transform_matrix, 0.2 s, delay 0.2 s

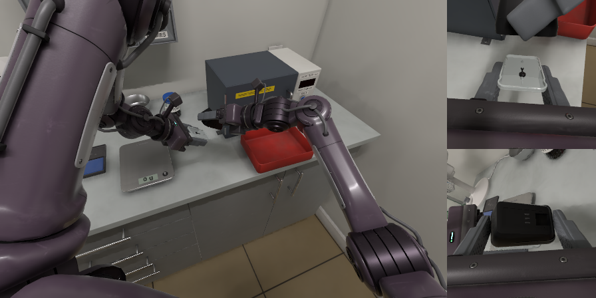R 563 264 182, 10 90 -42, 70 -36 -62, 79. L 527 296 133, 68 -36 -64, -56 -81 -14, 45. Camera 129 36 560, 64 28 -72, 40 -92 0
right matrix: 0.709 0.698 0.099 0.563 0.232 -0.365 0.902 0.264 0.665 -0.617 -0.421 0.182; gripper: 0.079
left matrix: 0.471 -0.563 0.680 0.527 -0.455 -0.815 -0.359 0.296 0.756 -0.141 -0.640 0.133; gripper: 0.045

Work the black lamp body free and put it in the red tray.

right matrix: 0.680 0.710 0.181 0.616 0.288 -0.487 0.825 0.209 0.674 -0.509 -0.536 0.153; gripper: 0.069
left matrix: 0.337 -0.727 0.598 0.548 -0.634 -0.645 -0.426 0.273 0.696 -0.235 -0.679 0.132; gripper: 0.036
